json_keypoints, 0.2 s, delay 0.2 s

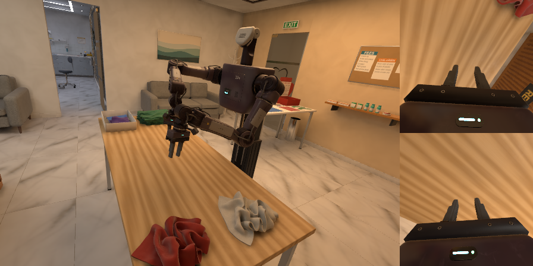R 477 -75 982, 0 0 -100, 59 -81 0, 38. L 573 126 983, 17 4 -98, 96 24 17, 38. Base. Camera 973 841 1423, -56 -75 -36, -82 56 11
{"right": {"points": [477.8, -74.9, 1101.7, 460.3, -51.4, 981.8, 494.5, -97.9, 981.5]}, "left": {"points": [552.4, 121.3, 1101.0, 600.3, 133.3, 987.8, 544.9, 119.5, 977.7]}, "base": [0.0, 0.0, 0.000]}

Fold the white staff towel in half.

{"right": {"points": [477.7, -74.1, 1101.7, 460.3, -50.7, 981.8, 494.4, -97.1, 981.6]}, "left": {"points": [552.4, 122.1, 1100.9, 600.5, 134.2, 987.8, 544.7, 120.2, 977.6]}, "base": [-13.5, 111.5, 0.048]}
